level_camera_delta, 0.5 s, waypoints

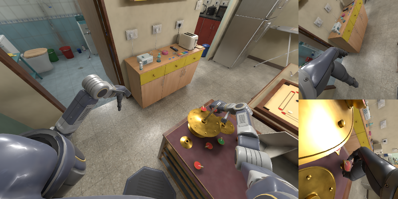R 527 669 460, 34 90 26, -61 0 79, 21, tips 15 22 124, 15 71 125, 6 44 71, -10 40 63, -21 39 57. L -152 448 372, 0 100 0, -21 0 -98, 96, tips 15 12 123, 21 -106 124, 4 -106 125, -13 -107 122, -28 -104 102. Base. Head 12 49. Camera 1529, 0 76 65, 100 0 0

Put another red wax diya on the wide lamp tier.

R499489501500500500485t501513498i501487497m500500495r500500495l500501496 L500500500 B500500500
